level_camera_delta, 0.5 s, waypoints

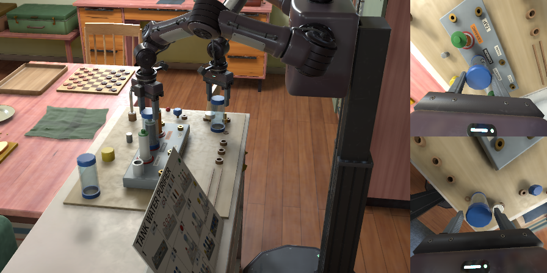R 46 785 1700, 0 100 0, -78 0 63, 71. L -196 740 1498, 0 100 0, 73 0 -68, 57. Base. Camera 922, 0 49 87, 100 0 0

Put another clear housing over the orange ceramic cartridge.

R501500500500500500492 L501500501500503500509 B500500500
